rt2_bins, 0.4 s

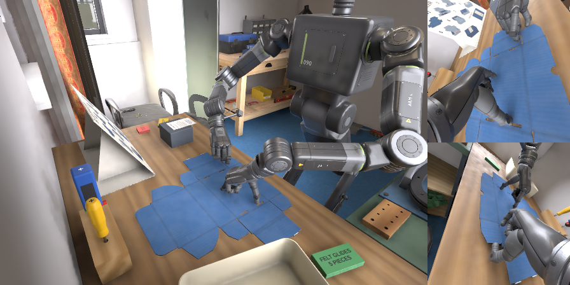R 415 -95 5, 7 15 -99, 39 91 16, 29, tips 17 16 107, 16 78 107, 6 44 74, -10 40 66, -21 39 60. L 495 86 12, 1 1 -100, -42 91 0, 75, tips 14 15 121, 15 -108 123, 6 -43 75, -10 -40 66, -21 -39 59. Base. Camera 897 515 553, -49 -70 -51, -82 58 0

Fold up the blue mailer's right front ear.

0 126 129 133 129 128 126 188 128 128 128 128 128 128 128 128 128 128 128 128 128 128 128 128 128 128 128 128 128 94 128 127 128 128 128 128 128 128 128 128 128 128 128 128 128 128 128 128
